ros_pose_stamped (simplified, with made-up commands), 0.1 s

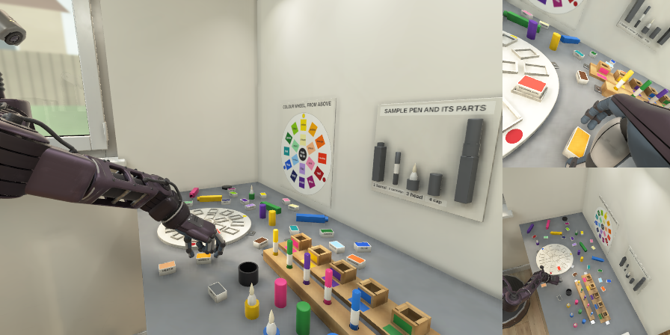R 421 -366 25, 10 16 -98, 86 -51 0, 46, tips 12 10 104, 20 69 105, 5 69 105, -8 34 56, -18 32 50. Base. Camera 168 -892 349, 60 78 -19, 79 -61 -1
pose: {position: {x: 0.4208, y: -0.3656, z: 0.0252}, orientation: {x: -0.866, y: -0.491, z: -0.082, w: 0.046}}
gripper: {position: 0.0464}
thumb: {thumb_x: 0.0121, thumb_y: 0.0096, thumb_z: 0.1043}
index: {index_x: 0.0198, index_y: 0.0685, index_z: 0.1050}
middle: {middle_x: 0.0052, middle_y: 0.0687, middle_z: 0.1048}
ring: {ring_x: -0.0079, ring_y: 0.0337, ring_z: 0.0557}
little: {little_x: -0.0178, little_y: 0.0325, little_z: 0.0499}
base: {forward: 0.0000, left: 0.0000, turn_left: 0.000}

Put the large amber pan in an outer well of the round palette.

pose: {position: {x: 0.4215, y: -0.3656, z: 0.0198}, orientation: {x: -0.865, y: -0.492, z: -0.082, w: 0.045}}
gripper: {position: 0.0373}
thumb: {thumb_x: 0.0121, thumb_y: 0.0139, thumb_z: 0.1043}
index: {index_x: 0.0198, index_y: 0.0644, index_z: 0.1050}
middle: {middle_x: 0.0052, middle_y: 0.0646, middle_z: 0.1048}
ring: {ring_x: -0.0079, ring_y: 0.0338, ring_z: 0.0558}
little: {little_x: -0.0177, little_y: 0.0325, little_z: 0.0499}
